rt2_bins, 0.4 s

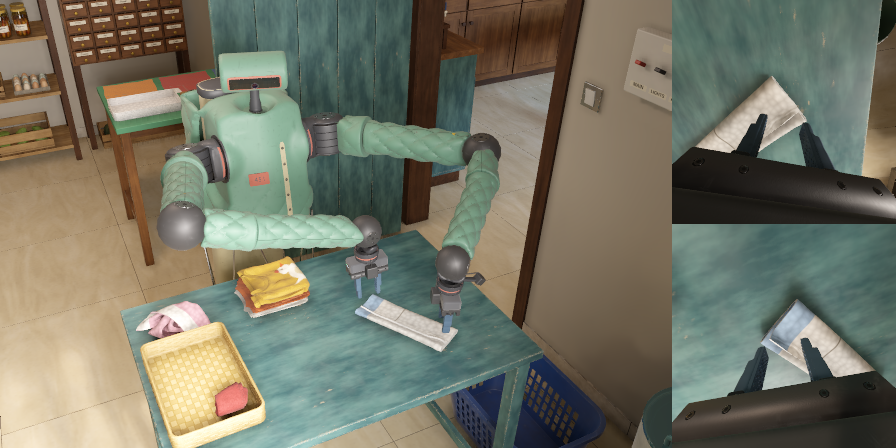R 640 78 79, 1 6 -100, 17 98 6, 46. L 855 189 79, -7 2 -100, 89 -45 -8, 46. Base. Camera 1937 -736 1282, -74 40 -54, 48 87 -1

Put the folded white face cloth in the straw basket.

0 125 131 129 127 120 80 148 128 132 129 121 127 177 148 128 128 128
